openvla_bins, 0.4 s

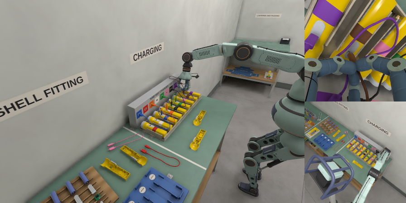R 246 -85 1242, -7 95 32, -49 25 -84, 0, tips 0 -7 130, 8 3 134, -9 3 134. Base. Camera 679, -4 -85 -53

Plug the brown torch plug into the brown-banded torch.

128 128 128 129 128 127 0 128 129 128 128 128 128 128 128 128 128 128 128
